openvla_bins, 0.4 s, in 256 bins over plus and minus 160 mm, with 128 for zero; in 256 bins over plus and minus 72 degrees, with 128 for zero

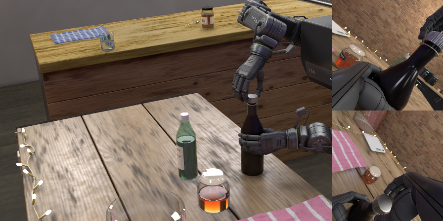R 249 -41 1344, 7 91 40, -77 31 -56, 43, tips 13 11 104, 18 67 105, 3 67 105, -10 67 102, -24 69 92. L 248 71 1398, -66 -15 74, 74 -31 60, 60, tips 14 4 105, 19 -68 106, 4 -69 106, -9 -71 102, -22 -73 92. Camera 761, -7 -92 -39

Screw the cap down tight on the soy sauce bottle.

129 128 128 123 65 101 136 128 128 128 128 128 128 128 128 128 128 128 128 128 128 128 128 128 128 128 128 128 143 128 128 128 128 128 128 128 128 128 128 128 128 128 128 128
